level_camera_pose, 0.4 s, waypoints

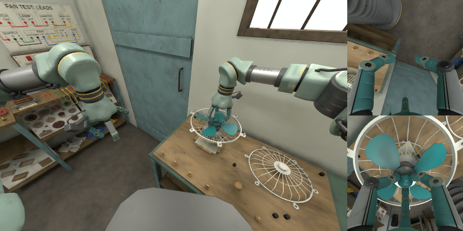R 215 388 436, 0 100 0, -20 0 -98, 27, tips 0 -21 145, 19 10 146, -19 11 146. L -229 324 285, 0 100 0, -97 0 -26, 102, tips 0 34 146, 29 -17 146, -95 -55 130. Base. Camera 593, 0 64 76, 100 0 0
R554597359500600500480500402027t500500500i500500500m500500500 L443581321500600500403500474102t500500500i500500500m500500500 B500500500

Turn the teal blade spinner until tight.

R554597359500600500431500428012t500522487i470486481m528482480 Li499500500
